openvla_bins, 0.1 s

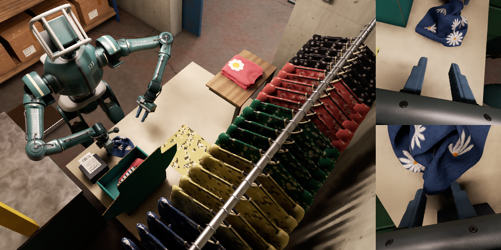R -466 140 1614, -1 54 84, 75 56 -35, 40. L -279 -42 1620, -44 81 38, -75 -57 33, 35. Base. Camera 1501, 3 -54 -84

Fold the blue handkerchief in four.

128 130 132 128 128 128 92 128 128 128 128 128 128 81 128 128 128
